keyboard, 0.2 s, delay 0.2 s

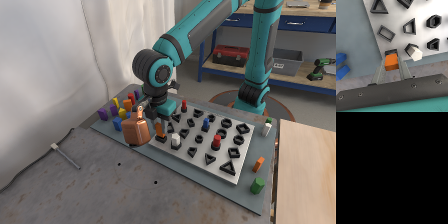R -52 424 408, 0 100 0, 85 1 -52, 28. Camera 1244, -4 65 75, 100 6 0

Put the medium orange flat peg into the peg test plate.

> f8 x27
